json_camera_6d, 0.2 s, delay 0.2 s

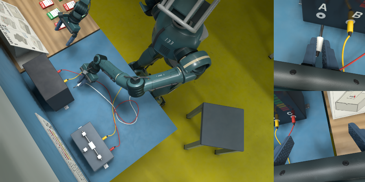R -429 -317 1374, -62 60 49, -60 -78 20, 110. L -336 -47 1418, -65 59 48, -57 -79 21, 13. Base. Camera 2227, 10 -31 -94
{"right": {"position": [-0.429, -0.317, 1.374], "rotation": [-0.505, 0.171, -0.846, -0.595, -0.779, 0.198], "gripper": 0.110}, "left": {"position": [-0.336, -0.047, 1.418], "rotation": [-0.506, 0.142, -0.851, -0.573, -0.793, 0.208], "gripper": 0.013}, "base": [0.000, 0.000, 0.000]}

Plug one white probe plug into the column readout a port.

{"right": {"position": [-0.429, -0.317, 1.374], "rotation": [-0.505, 0.171, -0.846, -0.596, -0.778, 0.198], "gripper": 0.110}, "left": {"position": [-0.347, -0.039, 1.424], "rotation": [-0.499, 0.154, -0.852, -0.587, -0.784, 0.202], "gripper": 0.000}, "base": [0.000, 0.000, 0.000]}
